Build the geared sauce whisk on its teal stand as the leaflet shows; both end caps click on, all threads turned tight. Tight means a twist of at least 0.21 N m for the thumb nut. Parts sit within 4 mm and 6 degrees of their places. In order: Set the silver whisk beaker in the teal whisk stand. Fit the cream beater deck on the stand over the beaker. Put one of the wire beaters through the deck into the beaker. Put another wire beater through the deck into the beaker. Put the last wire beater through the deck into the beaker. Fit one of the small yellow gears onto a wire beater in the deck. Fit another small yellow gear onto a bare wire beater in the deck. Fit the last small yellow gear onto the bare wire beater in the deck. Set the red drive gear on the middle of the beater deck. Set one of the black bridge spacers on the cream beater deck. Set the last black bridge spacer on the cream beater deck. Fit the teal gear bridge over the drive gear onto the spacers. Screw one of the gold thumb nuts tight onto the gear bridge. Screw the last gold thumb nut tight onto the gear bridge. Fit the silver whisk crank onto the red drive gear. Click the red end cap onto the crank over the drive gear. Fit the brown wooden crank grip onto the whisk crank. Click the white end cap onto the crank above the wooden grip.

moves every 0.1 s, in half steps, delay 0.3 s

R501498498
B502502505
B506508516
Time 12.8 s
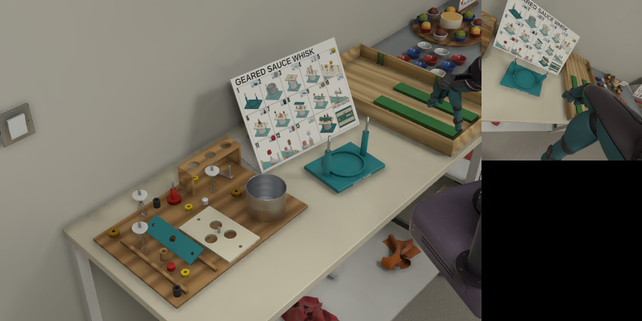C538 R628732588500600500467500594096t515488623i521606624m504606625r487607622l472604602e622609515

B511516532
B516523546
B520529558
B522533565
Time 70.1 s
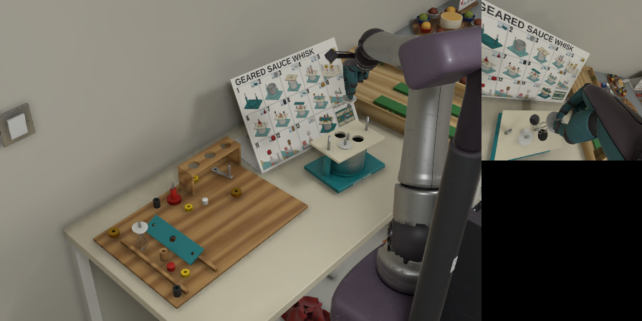C538 R578744633500600499487501599000t515538624i516557625m507544567r490542559l478541553e595659525

R503536497
R499518496
hold
hold
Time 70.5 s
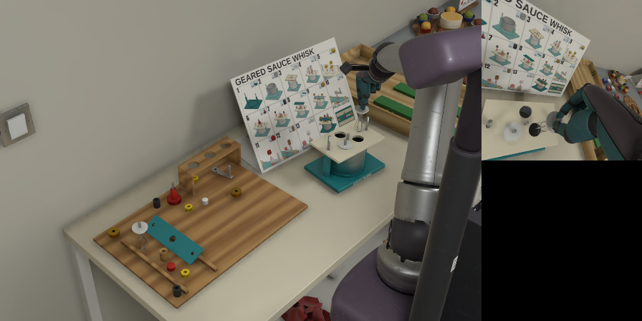C538 R586757636500600499487501599000t516538624i516557625m507544567r490542559l478541553e600663532

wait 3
R499498496
Rt500505498
R499498496
hold
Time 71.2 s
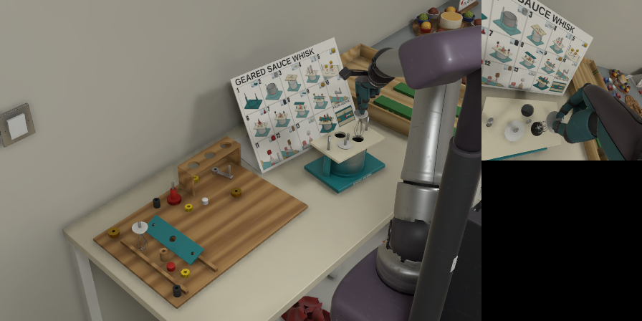C538 R586759636500600499487501599000t516538624i516557625m507544567r490542559l478541553e600663532

hold
R499500496504500499500
R500504494507500498500
R499510491
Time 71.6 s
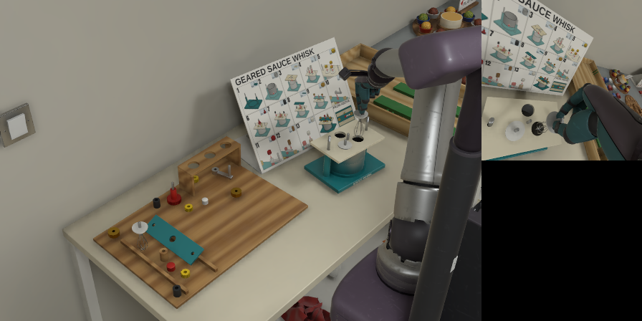C538 R586759635500600499487501599000t516538624i516557625m507544567r490542559l478541553e600663532

R500516494
R501524496502500501500
R501532498
R501544498
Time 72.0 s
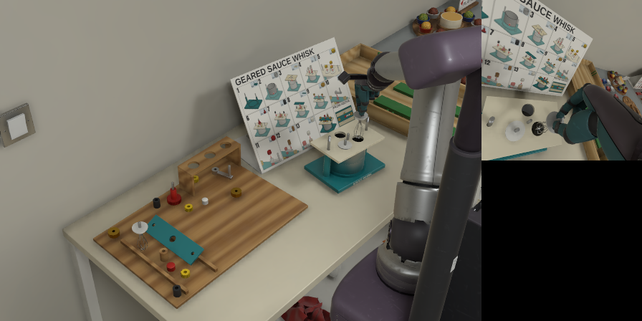C538 R585760635501600502487498599000t516538624i516557625m507544567r490542559l478541553e599663532

R501554498
R501562498
R501562496
R499552496
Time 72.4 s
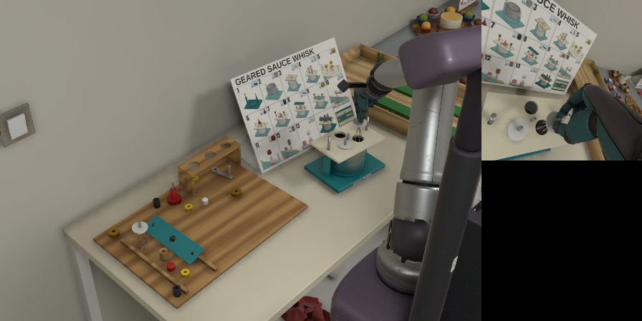C538 R585767635501600502487498599000t516538624i516557625m507544567r490542559l478541553e599665534

R501540496
R501522498
hold
R499502497t500503499
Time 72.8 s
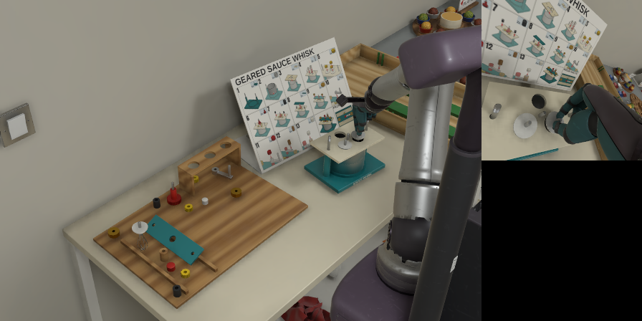C538 R585778635501600502487498599000t516538624i516557625m507544567r490542559l478541553e599669539

Rt500504499i501494498
hold
Rt500503499i500497499
R501496498t500501500i500499500
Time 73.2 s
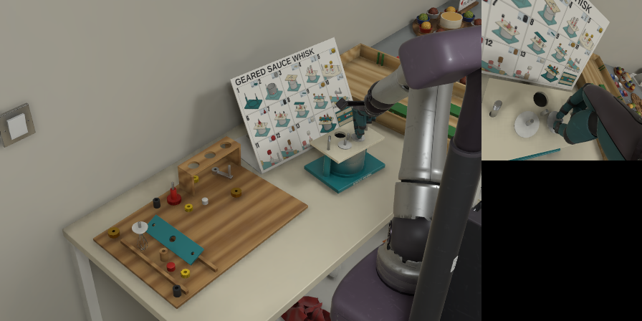C538 R585780635501600502487498599000t515538624i516557625m507544567r490542559l478541553e599670541

R501494498t500499500i500502500
R501494498t500497500i500503500
R501492498t500496500i499505500
R501480496
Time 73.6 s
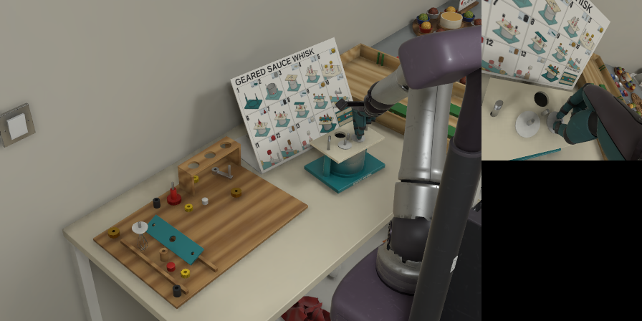C538 R585780635501600502487498599000t515537624i516557625m507544567r490542559l478541553e599670541

R499462496t500496500m500499503r500500502l500499502
R490438491m500498504r500500503l500499504
R476424484i500501500m500499504r500500504
R446432467t500499500m499499503l501499504
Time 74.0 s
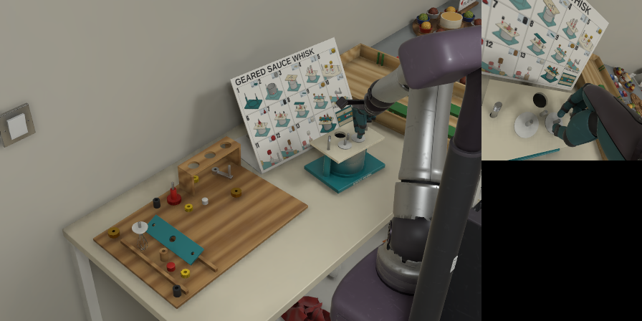C538 R585778635501600502487498599005t515533624i515562625m507544567r490542559l478541553e599669540

R420454450m499500502r500500502
R400480440m500500502r500500502
R393494435498498499500m500501502
R391504435r500499501
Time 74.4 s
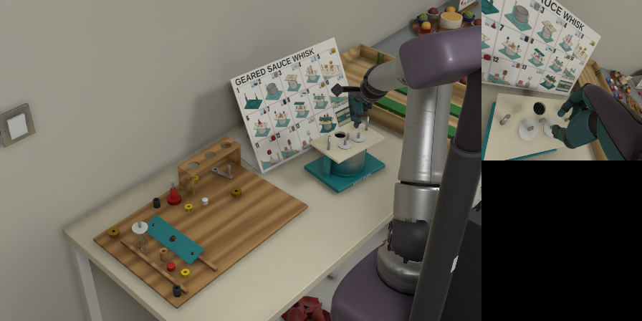C538 R579766631501600503487498599007t515531624i515563625m506542572r490541563l479539558e596664533

R394506433
R394508433r500499501
R393506435
R393508435
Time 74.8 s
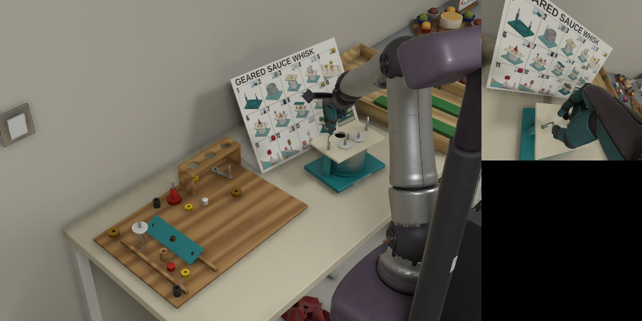C538 R559765620501600502487499599007t515531624i515563625m506543574r490541565l479539559e581659526

R393508435500498500500
R393508435
R393508435
R391508435
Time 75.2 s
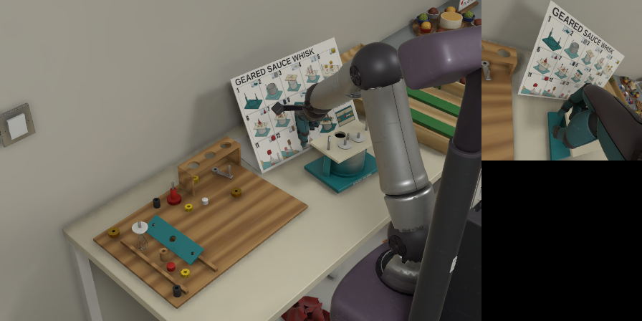C538 R539767609501600502487498599007t515531624i515563625m506543574r490540566l479539559e566658517

R391506435499498502500e443514456
R393506435
R395506436
R395508436
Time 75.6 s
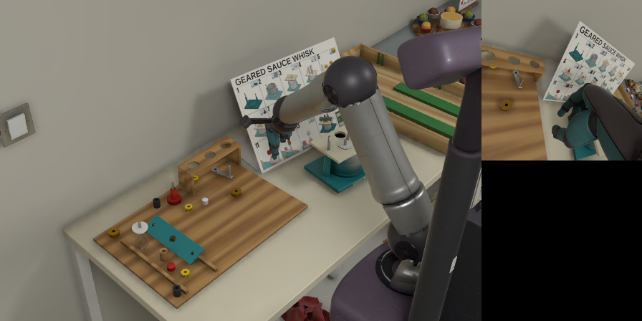C538 R519768597501600502486498599007t515531624i515563625m506543574r490540566l479539559e552660508

R393508435498500499500
R392508437
R394508438
R397508436499498502500
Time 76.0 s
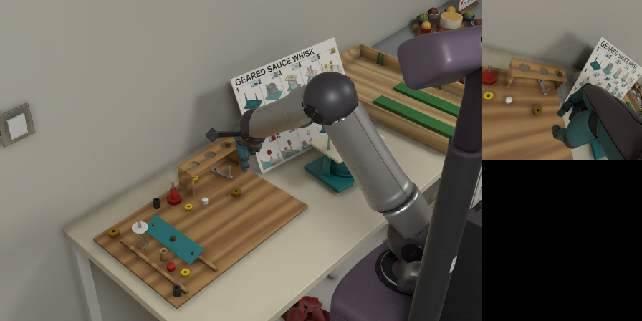C538 R498770586501600502485499599007t515531624i515563625m506543574r490540566l479539559e542663499

R397508436
R395506436
R394506438
R394506438
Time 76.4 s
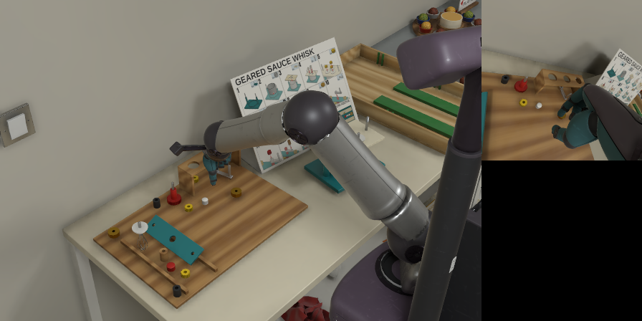C538 R478772574501600501485499599007t515531624i515563625m506543574r490540566l479539559e533668492

R396508438
R397508436498498499500
R399508437
R409508445499498502500
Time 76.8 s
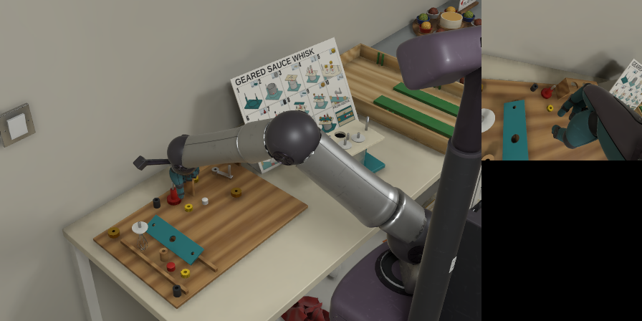C538 R458773563500600501485499599007t515531624i515563625m506543574r490540566l479539559e525675487

R425510454
R451518469
R474524483
R492520493
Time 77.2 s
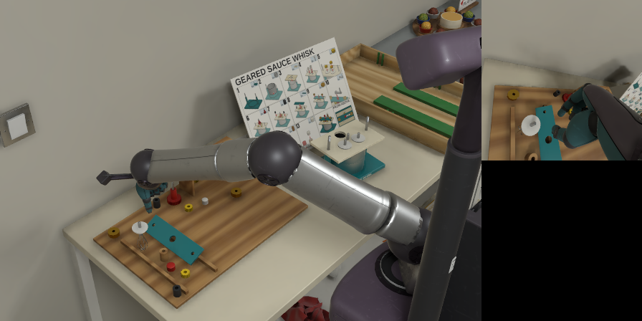C538 R437775552500600500484500599007t515531624i515563625m506543574r490540566l479539559e515687484

R499510497
hold
hold
hold
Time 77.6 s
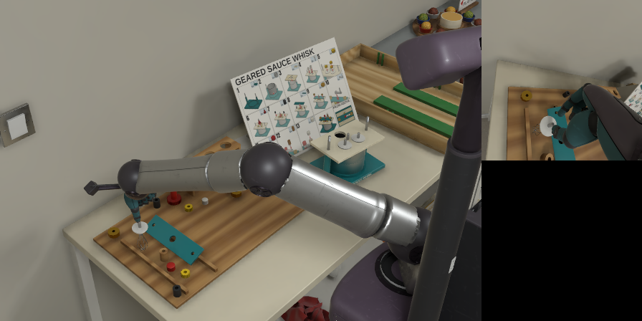C538 R434779549500600500484500599007t515531624i515563625m506543574r490540566l479539559e513691484

R504498501
hold
R505498504
R505498504
R505498504
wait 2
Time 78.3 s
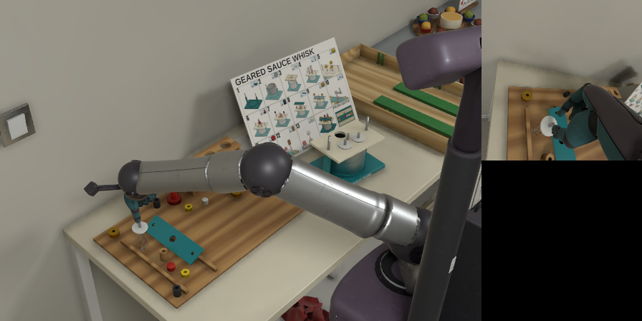C538 R434779549500600500484500599007t515531624i515563625m506543574r490540566l479539559e513691484

hold
R503512499
R504526499
R504538499
R503536499
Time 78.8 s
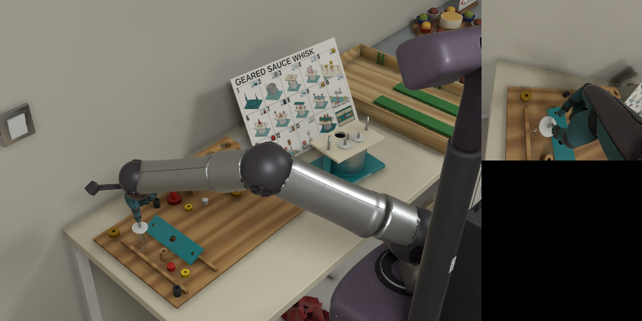C538 R434779550500600500484500599007t515531624i515563625m506543574r490540566l479539559e513691484

R503522499
hold
hold
hold
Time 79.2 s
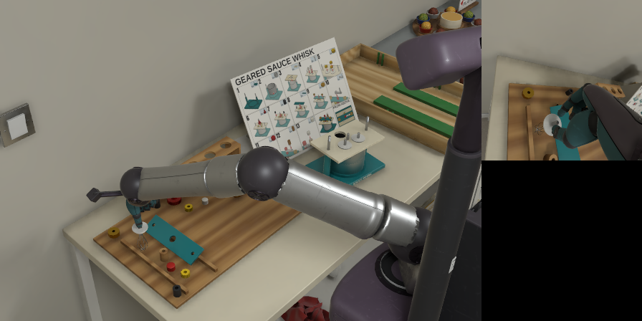C538 R434785550500600500484500599007t515531624i515563625m506543574r490540566l479539559e511694484

Rt500504500i500495500
hold
Rt500504500i500495500
Rt500504500i500495500
Ri500495500
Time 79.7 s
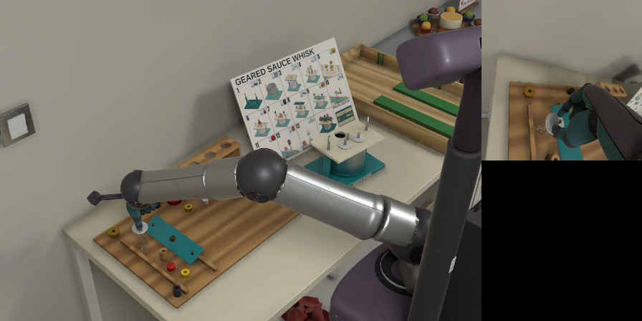C538 R434786550500600500484500599004t515533624i515561626m506543574r490540566l479539559e511695484

Rt500504500i501494500
Rt501502499i501496498
Rt501505498i501494497m500500497r500500497l500501498
R504490499t501506498l500500497
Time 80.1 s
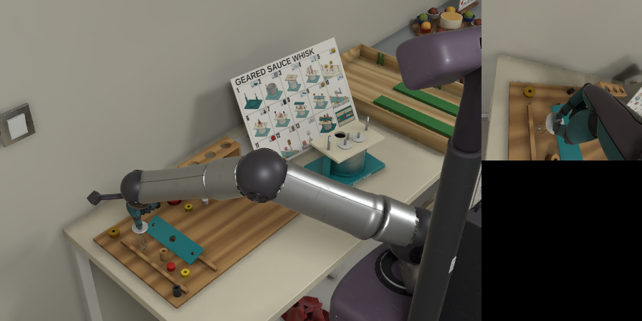C538 R434786550500600500484500599000t515536624i516556626m506543574r490540566l479539559e511695484

R504474501t501508498i501494498m500500497r500500497
R515456507m500500497r500500497l500500498
R533446521500502500500m500500497l501501498
R561448539
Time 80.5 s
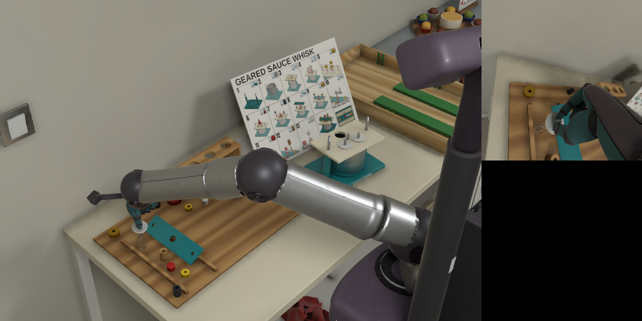C538 R434785550500600500484500599000t515536624i516555625m506543571r491540563l479539557e512694484

R585460555500504500500i501492498m500500497r499501498l500501498e539440521
R600470567500504500500e542442526
R605476571498506499500
R607478571
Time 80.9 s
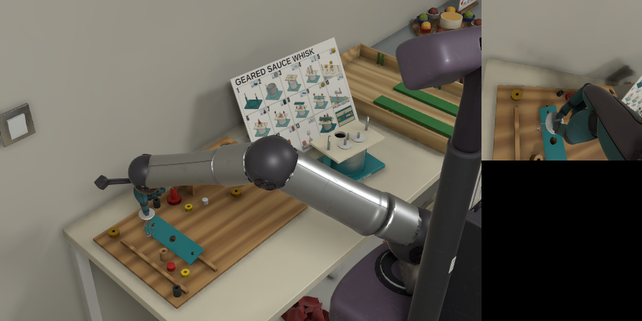C538 R441777554500600500484500599000t515537624i516556626m506544568r491540561l479540555e515688484

R607478571500504500500
R608478569500504500500
R608476569500506500500
R609476572
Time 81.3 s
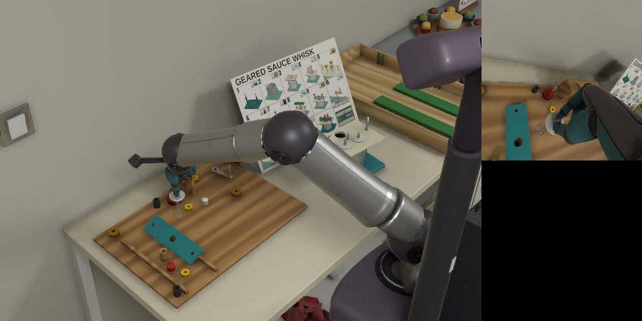C538 R460773567500600500487501599000t515537624i516555626m506544566r490541559l478540554e524677489

R607478571501506498500
R607478571
R607478571500504500500
R607478571502504501500
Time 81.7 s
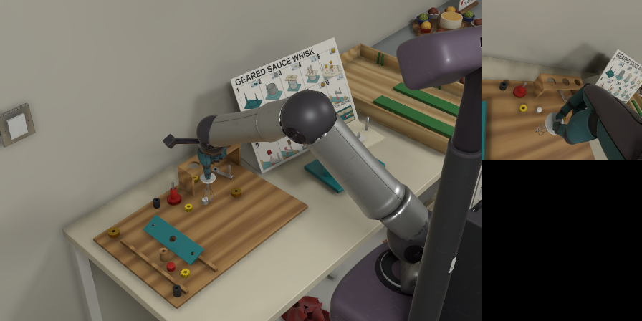C538 R480769580500600500490500600000t515537624i516555626m506544566r490541559l478540554e532669494

R607478571502506501500
R608478569500506500500
R607478571
R607478571500504500500
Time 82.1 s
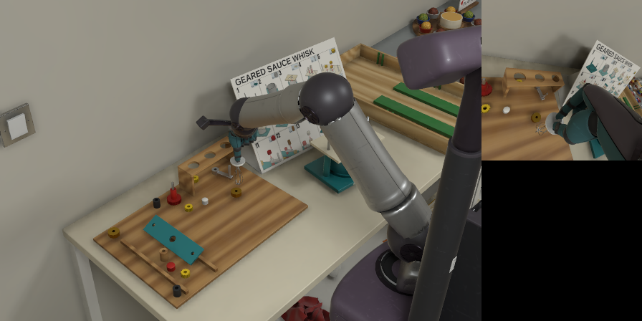C538 R500765593500600500493500600000t515537624i516555626m506544566r490541559l478540554e541664501

R607478571500504500500
R605476571502506501500
R608478569
R606478569500504500500
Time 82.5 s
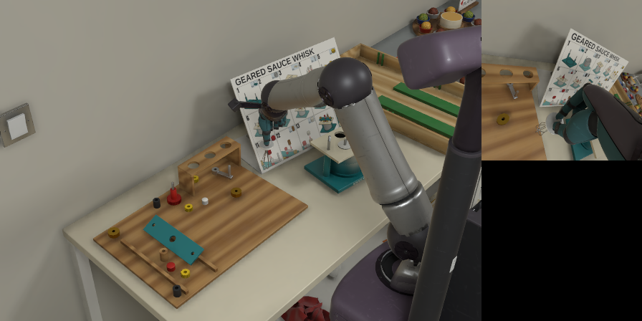C538 R519761606500600500496500600000t515537624i516555626m506544566r490541559l478540554e550661509

R606478569500504500500
R605476571500506500500
R608478569
R606478569500504500500
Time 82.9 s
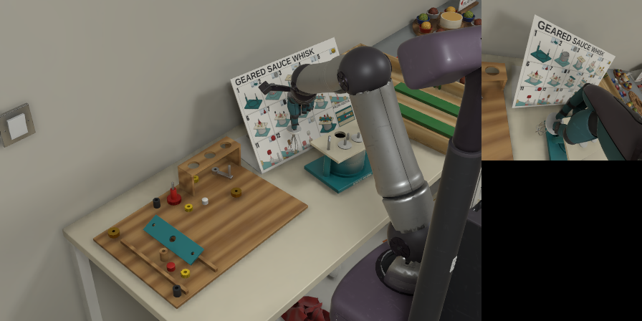C538 R539757618500600500499500600000t515537624i516555626m506544566r490541559l478540554e560659516

R606478569502504501500
R597488564502506501500
R583504555
R559520538
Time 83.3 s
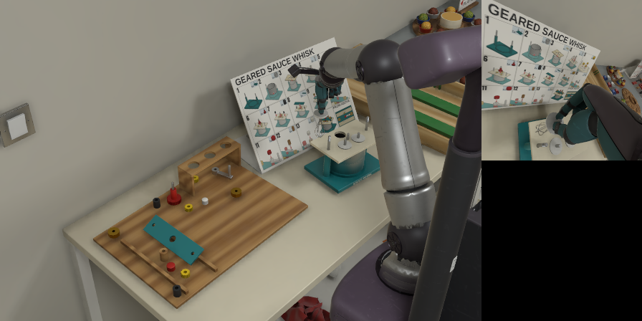C538 R558753631500600500502500600000t515537624i516555626m506544566r490541559l478540554e570660525

R535532520
R513530506
R504518499
hold
